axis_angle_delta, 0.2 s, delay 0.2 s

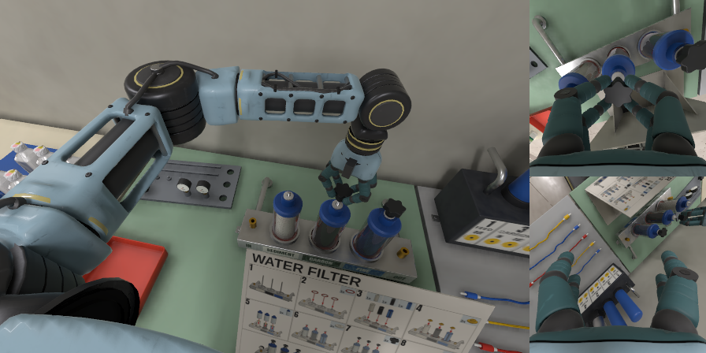R 375 -436 1254, 12 47 -88, 34 81 48, 112, tips 19 -66 131, 19 66 131, -19 66 131, -19 -66 131. L 481 12 1084, 0 1 -100, -17 -99 -1, 17, tips 19 16 130, 19 -16 130, -19 -16 130, -19 17 130. Base. Head 25 50. Camera 124 30 1506, 58 27 -76, 42 -91 0

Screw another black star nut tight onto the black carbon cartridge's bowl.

right position: 0.0 0.0 0.0; thumb: 0.0 0.0 0.0; index: 0.0 0.0 0.0; middle: 0.0 0.0 0.0; ring: 0.0 0.0 0.0
left position: 0.0 -0.1 -2.2; rotation: -0.51 -0.84 -0.20 0.2; gripper: 0.2; thumb: -0.1 -0.8 -0.3; index: 0.0 1.4 -0.6; middle: 0.0 1.5 -0.6; ring: 0.0 -1.6 -0.6
base: 0.0 0.0 0.0
head: -0.2 0.1
